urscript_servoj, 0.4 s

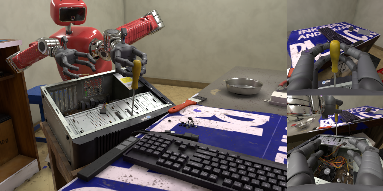R joints 107 -18 -66 67 67 -39 103, 584 411 867, 22 93 -31, 96 -27 -13, 70, tips 18 -43 146, 18 43 147, -18 43 147, -18 -43 147. L joints 9 119 10 97 -140 59 1, 676 682 909, 63 72 -28, 75 -66 -2, 20, tips 18 17 146, 18 -18 145, -18 -16 146, -18 17 145. Torso joints 100. Camera 1417 1043 1104, -86 -39 -33, -41 91 -2
servoj([1.8734, -0.3132, -1.1541, 1.1716, 1.1745, -0.6841, 1.8002]) # right
rq_move(113) # right
set_thumb([0.018, -0.043, 0.146]) # right
set_index([0.018, 0.043, 0.147]) # right
set_middle([-0.018, 0.043, 0.147]) # right
set_ring([-0.018, -0.043, 0.147]) # right
servoj([0.1485, 2.0755, 0.1737, 1.6993, -2.4494, 1.0230, 0.0219]) # left
rq_move(215) # left
set_thumb([0.018, 0.017, 0.146]) # left
set_index([0.018, -0.018, 0.145]) # left
set_middle([-0.018, -0.016, 0.146]) # left
set_ring([-0.018, 0.017, 0.145]) # left
set_torso([0.100])

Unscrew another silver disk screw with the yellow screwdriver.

servoj([1.8766, -0.3140, -1.1527, 1.1710, 1.1747, -0.6858, 1.8005]) # right
rq_move(112) # right
set_thumb([0.018, -0.044, 0.147]) # right
servoj([0.4372, 1.8699, 0.0441, 1.7152, -2.4229, 0.7723, -0.2527]) # left
rq_move(246) # left
set_thumb([0.018, -0.009, 0.132]) # left
set_index([0.019, 0.019, 0.124]) # left
set_middle([-0.018, 0.020, 0.125]) # left
set_ring([-0.018, -0.021, 0.123]) # left
set_torso([0.099])
